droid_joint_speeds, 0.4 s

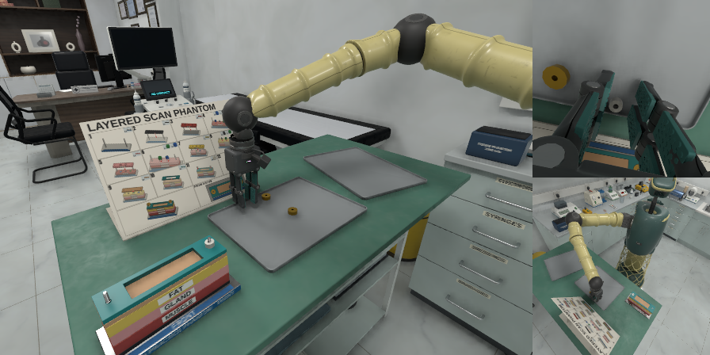R joints 110 33 59 92 -74 -70 -107, 814 -143 42, 1 0 -100, 36 93 0, 28. Torso joints 626. Camera 404 385 431, 48 -75 -44, -85 -53 -2

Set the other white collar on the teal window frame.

[-0.03, -0.01, -0.03, -0.01, -0.02, 0.05, 0.00, 1.00, 0.000]
